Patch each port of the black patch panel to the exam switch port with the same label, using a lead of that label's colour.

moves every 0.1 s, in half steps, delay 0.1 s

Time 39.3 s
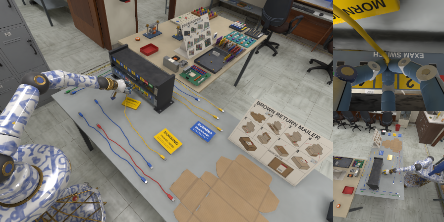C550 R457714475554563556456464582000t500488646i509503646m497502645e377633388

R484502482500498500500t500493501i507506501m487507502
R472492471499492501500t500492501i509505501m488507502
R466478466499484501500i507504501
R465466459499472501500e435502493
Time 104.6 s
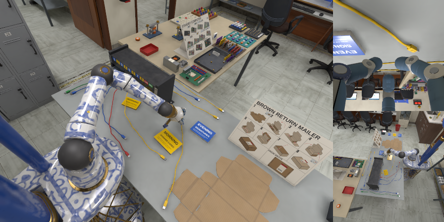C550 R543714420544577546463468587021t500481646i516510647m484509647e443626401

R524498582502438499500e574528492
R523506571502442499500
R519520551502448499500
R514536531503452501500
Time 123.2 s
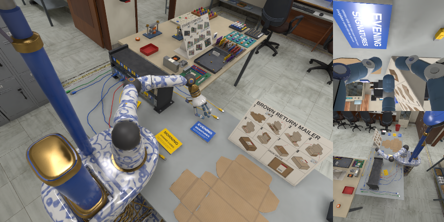C550 R581710421551577461583468546022t500481646i517510647m484510647e470662424

B516494500
B509497500
hold
hold
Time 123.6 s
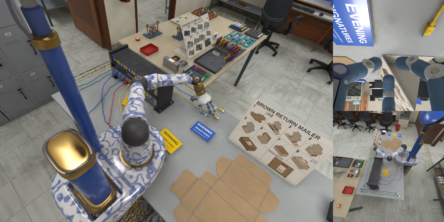C550 R588710424551577461583468546022t500481646i517510647m484510647e477662428

hold
hold
hold
R500500500
R501502502501498502500
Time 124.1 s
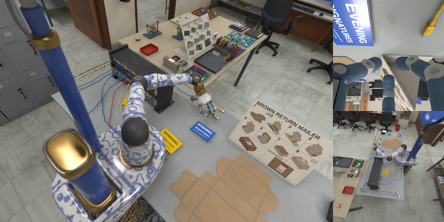C550 R588710424551577461583468546022t500481646i517510647m484510647e477662428

R503506505503494505500
R504508509504490507500
R506510513506486508500e507496501
R508514516509482509500e507496501
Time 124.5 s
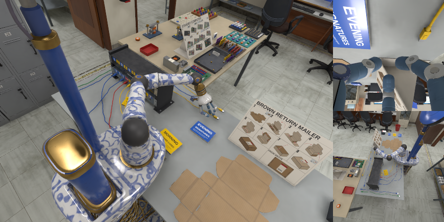C550 R589711426550579466581470550022t500481646i517510647m484510647e478660428

R511514517510478511500e510488502
R513512521510474511500e513482503
R515512526513472509500e513480503
R519510529514468506500e517480503
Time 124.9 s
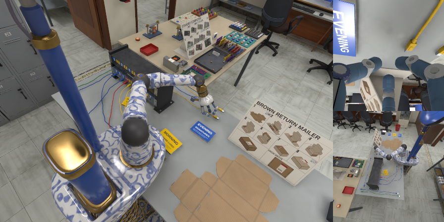C550 R591715431549585480574472561022t500481646i517510647m484510647e480658428

R521506530515466504500e514476502
R524500530516464501500e519472502
R527494531516464496500
R533486530518464491500
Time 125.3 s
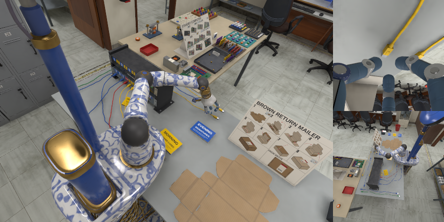C550 R596716438549587502557466575022t500481646i517510647m484510647e484653429

R538480526517464485500e522470500
R544472521514466479500e526466498
R549464513513468473500e528464497
R553460503511472468500e527464496
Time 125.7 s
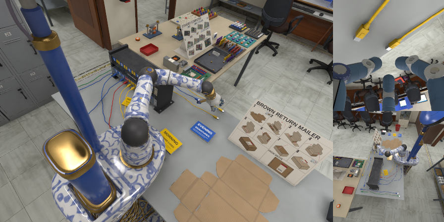C550 R605711444556579526531451582022t500481646i517510647m484510647e490647429

R555454493506478463500e524464495
R555450481500484460500e528466493
R552448474495488458500e523466493
R542450472490490458500e513468494
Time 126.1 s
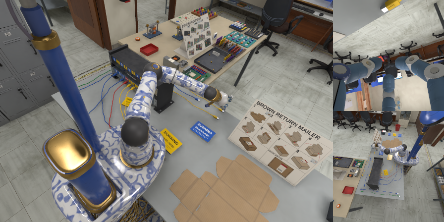C550 R618700442570561537504445583022t500481646i517510647m484510647e496639428

R525454483484492459500e500472496
R505458497478492460500e481474498
R485464514472492462500e469476500
R472470525470494466500e458480501
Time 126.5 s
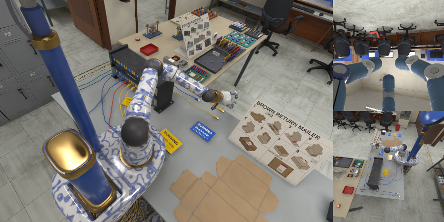C550 R622690440583543535484458589022t500481646i517510647m484510647e496632426

R467472528471496470500e460482500
R466476526473498473500e462484499
R465482520475500477500e463484498
R463490516475502481500e465486497
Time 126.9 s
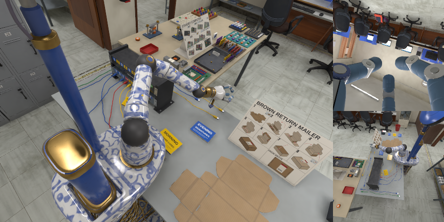C550 R615684445590531530475482595022t500481646i517510647m484510647e487627426

R461498515478504487500e469484496
R462506519485506492500e478486496
R474512529499506494500e499480494
R494508537522510491500e535482494
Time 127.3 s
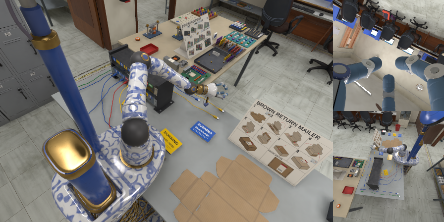C550 R607685449593527523477497597022t500481646i517510647m484510647e481623425

R519500529543520488500e563480491
R533494508553532489500e583482488
R534496483548544494500e587482481
R530506465538550504500e582484477
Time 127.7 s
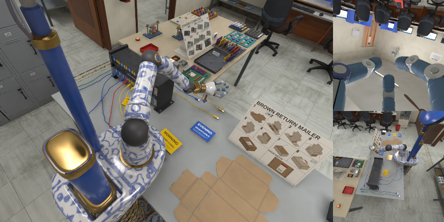C550 R611685453598514512493468595022t500481646i517510647m484510647e493619423

R522518460528550515500e577486475
R513524458525550523500e572486471
R503526461521546530500e565486470
R495524467519542533500e560486468
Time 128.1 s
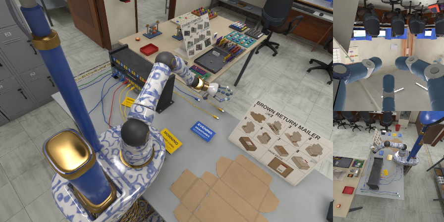C550 R614689444594526479532451581022t500481646i517510647m484510647e510616418

R487520475520538535500e554486469
R483516484519534538500
R478512491516528537500
R479508497516522532500
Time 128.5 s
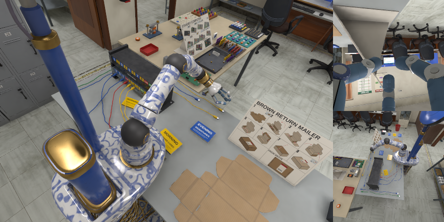C550 R610694438575553461565454561022t500481646i517510647m484510647e521614411

R479504502515516530500
R482500504513512527500
R484498504511510521500
R488498504508506516500
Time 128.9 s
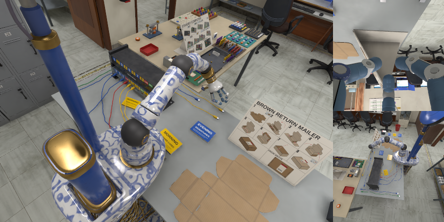C550 R605695439557572460580464549022t500481646i517510647m484510647e527612406

R493498504505504511500
hold
hold
hold
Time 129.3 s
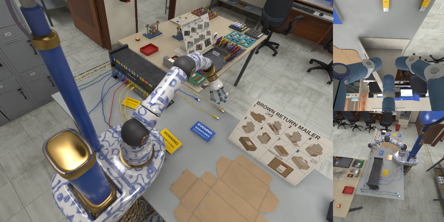C550 R604695440551576461583468545022t500481646i517510647m484510647e529611405

R500516500
R500536500
R500566500
R500586500
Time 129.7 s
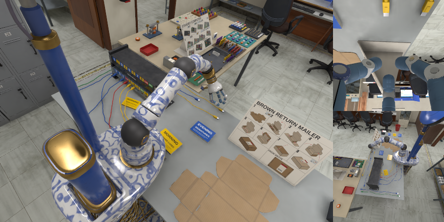C550 R604701440551576460583468545022t500481646i517510647m484510647e530613405

R500592500501500502500
R500582500
R500560500502500499500
R500536500
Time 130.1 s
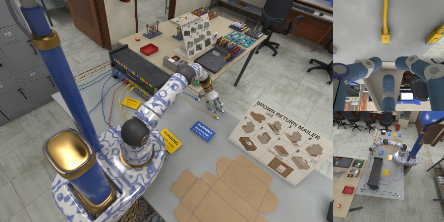C550 R604719440550577460584468545022t500481646i517510647m484510647e533625409

R499516498
hold
R500498500
hold
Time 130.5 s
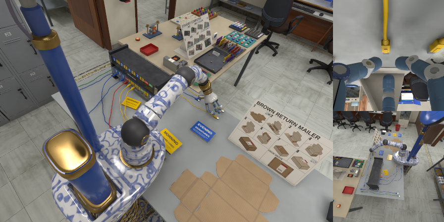C550 R604723439551577461583468545022t500481646i517510647m484510647e533628409

R500500500
R504506496
R508514489
R510524488
R510528488
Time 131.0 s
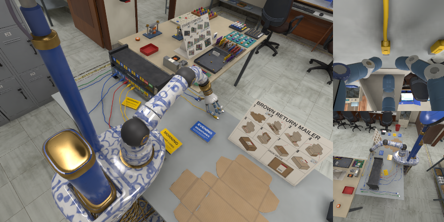C550 R604724438551577461583468545022t500481646i517510647m484510647e534629409

R505528493
R501524497
R500518500e496512504
R500512500e496508504
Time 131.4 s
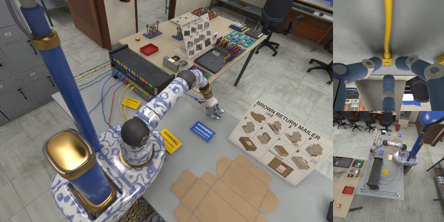C550 R606730437551577461583468545022t500481646i517510647m484510647e535633409

Re500504500
hold
Rt500502501i496497500m505497500
hold
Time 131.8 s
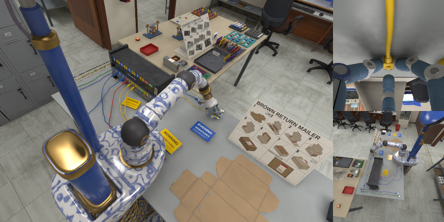C550 R606731437551577461583468545020t500483645i516510647m484510647e535634410

Rt500502501i496497500
Rt500497501i501499500m505497500
Rm505497500
Rm505497500
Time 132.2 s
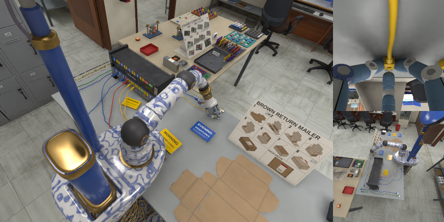C550 R606731437551577461583468545013t500485646i513509647m489507647e535634410

Rm505497499
Rt500498501i499498499m502499499
Rt500505498i491493495m509495494
Rt500511495i483489490m516491488
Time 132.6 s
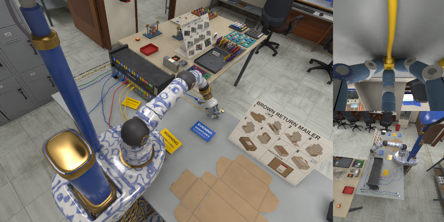C550 R606731437551577461583468545010t500485645i514509647m493504647e535634410

Rt500515492i479487486m519488485
Rt500514493m517490487
R500496500i481488487
R500486500i482487488
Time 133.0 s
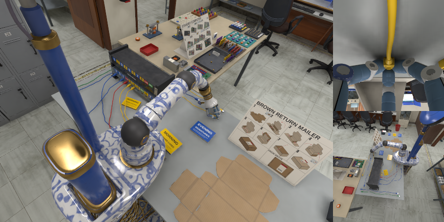C550 R606731437551577461583468545006t500487645i511508645m495503645e535634410

R499474498t500511494i486488490m514492490
R499464498t500508496i489490493m511494493
R500462500
R500466500t500509496
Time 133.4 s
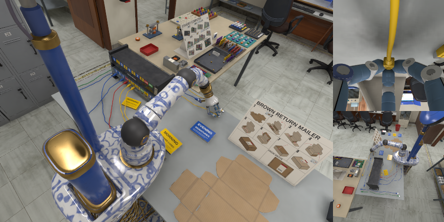C550 R606725437551577461583467545006t500486645i511508645m495503645e535630409

R500474500
hold
hold
hold
